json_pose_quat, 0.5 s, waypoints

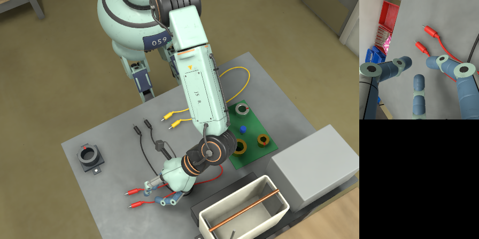R 580 -298 73, -15 -68 -72, 15 70 -70, 25, tips 0 -21 147, 18 10 147, -18 10 147. Base. Camera 901 -347 1028, -44 20 -87, 49 87 -5
{"arm": {"position": [0.580, -0.298, 0.073], "rotation": [0.041, -0.099, -0.921, 0.375], "gripper": 0.025, "thumb": [0.000, -0.021, 0.147], "index": [0.018, 0.010, 0.147], "middle": [-0.018, 0.010, 0.147]}, "base": [0.000, 0.000, 0.000]}

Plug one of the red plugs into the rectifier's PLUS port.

{"arm": {"position": [0.579, -0.303, 0.058], "rotation": [0.039, -0.099, -0.921, 0.375]}}
